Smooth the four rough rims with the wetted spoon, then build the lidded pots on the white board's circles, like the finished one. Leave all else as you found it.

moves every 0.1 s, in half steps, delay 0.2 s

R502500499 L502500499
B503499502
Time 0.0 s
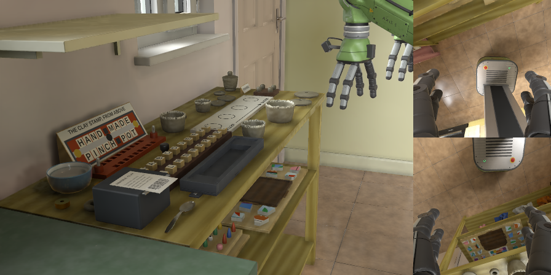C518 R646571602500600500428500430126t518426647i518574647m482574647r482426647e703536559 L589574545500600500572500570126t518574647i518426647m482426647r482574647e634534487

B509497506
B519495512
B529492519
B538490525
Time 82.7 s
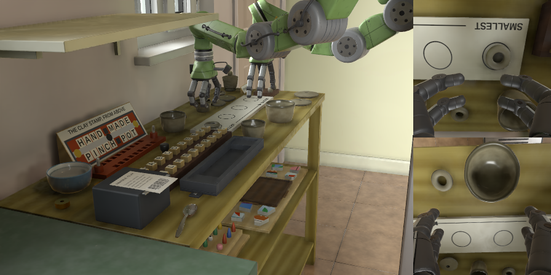C518 R544590649500600500459500409126t518426647i518574647m482574647r482426647e607550610 L496598629500600500458500409048t518532631i518468630m482468631r482532631e540540567

B500460500
B500453500
B500447500
B500442501
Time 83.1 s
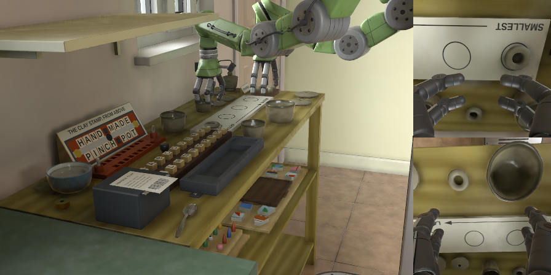C518 R550590662500600500459500409126t518426647i518574647m482574647r482426647e613550624 L502598642500600500458500409048t518532631i518468630m482468631r482532631e547540581

B500439501
B500439500
B500439500
B500441500
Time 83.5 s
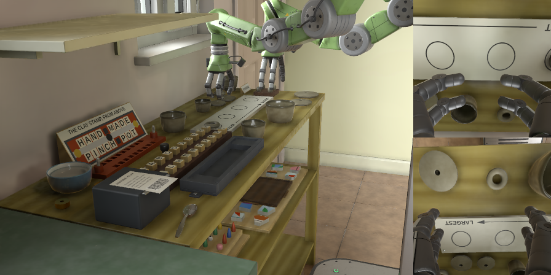C518 R560590684500600500459500409126t518426647i518574647m482574647r482426647e624550647 L512598664500600500458500409048t518532631i518468630m482468631r482532631e557540603

B500444500
B500449500
B500455500
B500464500
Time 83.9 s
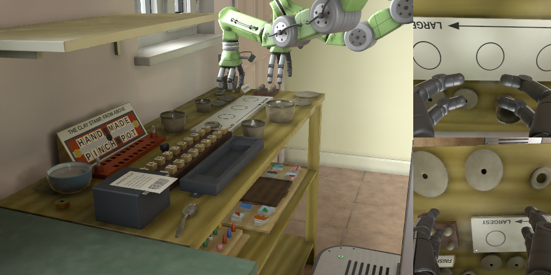C518 R570591707500600500459500409126t518426647i518574647m482574647r482426647e633550668 L522598687500600500458500409048t518532631i518468630m482468631r482532631e567540625

B500472500
B500481500
B500490500
hold
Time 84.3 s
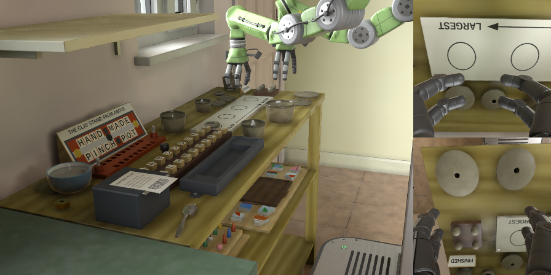C518 R576591719500600500459500409126t518426647i518574647m482574647r482426647e638550678 L528598699500600499458499409048t518532631i518468630m482468631r482532631e571540634

hold
hold
hold
hold
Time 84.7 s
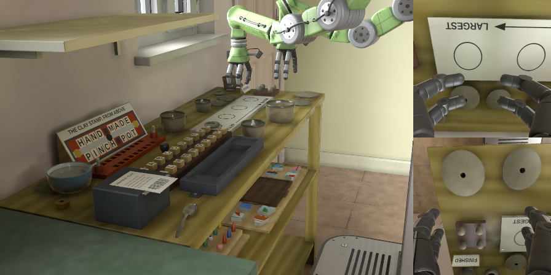C518 R576590720500600500459500409126t518426647i518574647m482574647r482426647e639550680 L529598700500600500458500409048t518532631i518468630m482468631r482532631e572540637

R502502499 L502502499
R501512497e498512501 L501512497e498512501
R501524496e498528501 L501524496e498526501
R501534496e498536501 L501534496e498536501
